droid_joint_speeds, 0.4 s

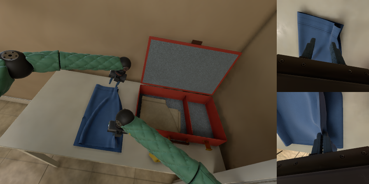R joints 76 56 -87 124 -93 75 -132, 615 -172 66, -5 25 -97, 31 -92 -25, 4. L joints 95 8 -107 62 93 -96 64, 938 -17 111, -7 34 -94, 18 -92 -35, 40. Torso joints 608. Base. Camera 357 -304 799, 64 10 -76, 30 -95 12

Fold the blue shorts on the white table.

[0.01, -0.06, -0.07, 0.00, -0.15, 0.10, 0.10, 1.00, 0.00, 0.00, 0.00, 0.00, 0.00, 0.00, 0.00, 0.63, 0.000, 0.000, 0.000, 0.000]
